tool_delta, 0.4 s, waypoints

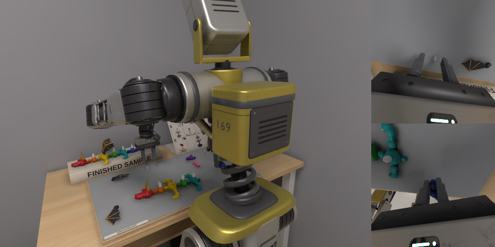R 126 431 845, 0 100 0, 64 0 77, 16. L -198 446 945, 1 100 -1, -86 0 -50, 39. Base. Camera 516, -1 27 96, 100 4 0

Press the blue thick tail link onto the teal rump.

R534460493500500424484 L481509501500500499500
